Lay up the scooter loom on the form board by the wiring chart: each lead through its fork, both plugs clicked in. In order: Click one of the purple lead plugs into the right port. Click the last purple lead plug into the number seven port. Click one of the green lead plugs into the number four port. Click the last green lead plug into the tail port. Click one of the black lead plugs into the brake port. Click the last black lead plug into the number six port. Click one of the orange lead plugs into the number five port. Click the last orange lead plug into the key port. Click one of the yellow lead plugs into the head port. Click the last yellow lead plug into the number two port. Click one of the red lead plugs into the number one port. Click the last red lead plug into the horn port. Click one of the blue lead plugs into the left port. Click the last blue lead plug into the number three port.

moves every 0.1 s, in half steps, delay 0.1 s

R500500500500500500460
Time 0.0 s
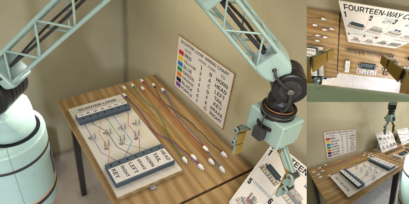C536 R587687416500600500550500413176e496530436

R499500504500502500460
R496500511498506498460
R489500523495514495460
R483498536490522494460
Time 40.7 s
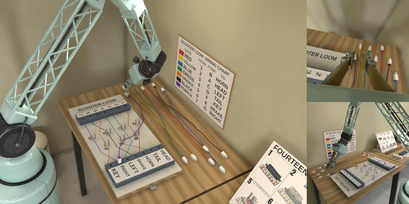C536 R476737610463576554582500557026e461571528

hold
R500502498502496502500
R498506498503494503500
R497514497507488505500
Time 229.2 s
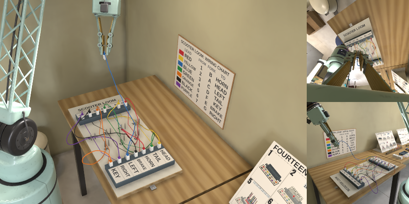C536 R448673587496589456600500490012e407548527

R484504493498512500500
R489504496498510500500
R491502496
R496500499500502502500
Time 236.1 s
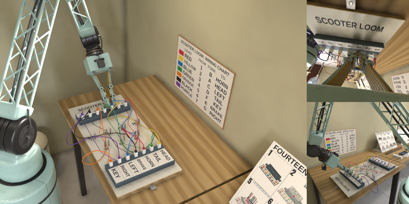C536 R453736569533574441587500550012e408570564

R500518500
R502514498
hold
R502510498502500502500
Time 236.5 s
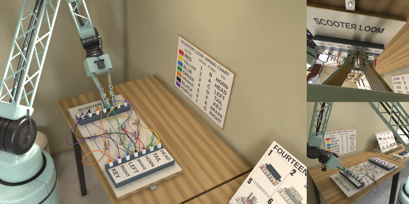C536 R453737569534573441587500549012e408572566

hold
hold
R502506498
R502502498
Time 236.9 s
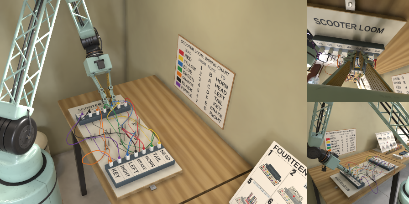C536 R453737569534573441587500549012e408572566

R502500498
R502498498
R500498500
hold
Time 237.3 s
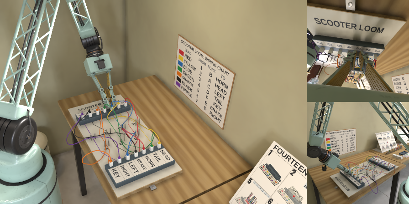C536 R453737569533574442587500549012e409571564

R500498500
hold
R500498500500500500512
hold
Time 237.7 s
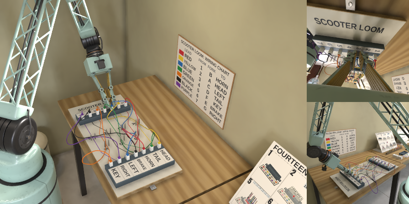C536 R453737569533574442587500549012e409571564

hold
hold
R500500500
hold
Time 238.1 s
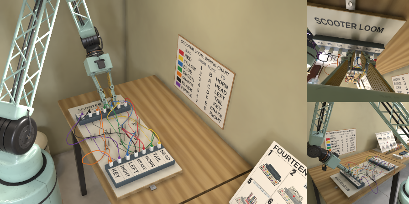C536 R453737569533574442587500549024e409571564

R500498500
R495490507
R491478514
R488460521
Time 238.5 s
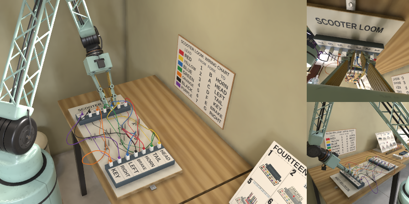C536 R453736570533574442587500549024e408570564

R490446521
R493446514500508500500
R497448507502516500500
R507434505502524502500
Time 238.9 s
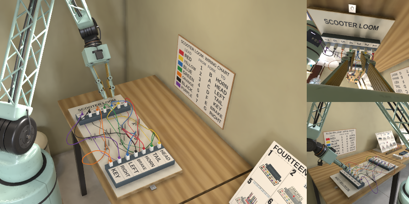C536 R451725574531575442588500547024e405566559

R520416506505528503536
R544412515505534503500
R564418521502536502500
R581436531500536502500
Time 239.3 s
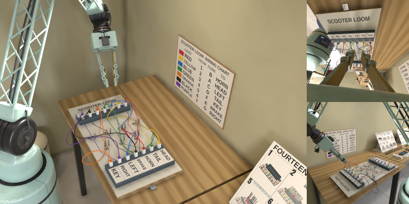C536 R456708576518578440596499527034e409560549

R587450534498532500500
R581466533498526500500
R565474525498520498500
R547482516497512497500
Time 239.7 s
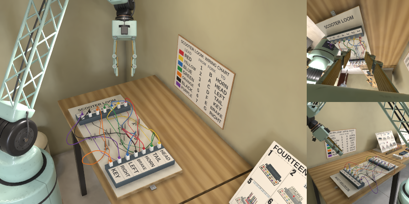C536 R473698583502579439600501505060e423564549

R529490510498508498500
hold
R504500501
hold
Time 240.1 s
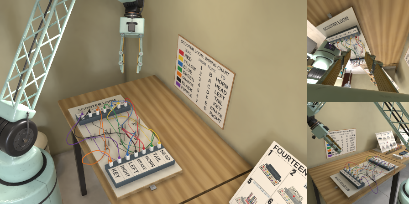C536 R478696585499579438600501500060e428567550

hold
hold
hold
hold
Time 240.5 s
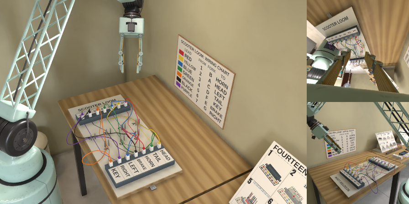C536 R478696585500579438600501500060e428567551

hold
hold
hold
hold
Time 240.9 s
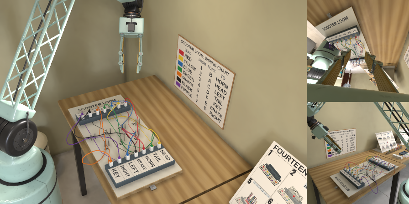C536 R478696585500579438600501500060e428567551

hold
hold
hold
hold
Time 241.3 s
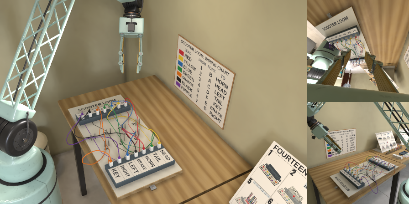C536 R478696585500579438600501500060e428567551

done
